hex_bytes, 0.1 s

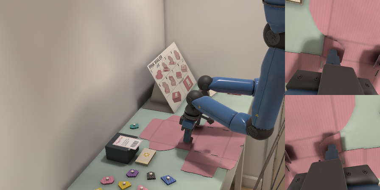R 222 925 1490, -15 99 7, 42 0 91, 0. L 153 925 1340, -15 99 7, 42 0 91, 0. Base. Camera 964, -3 45 89, 100 6 0

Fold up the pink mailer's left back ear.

8118767A8800800800FF380B7947AB800800800FEF800800800
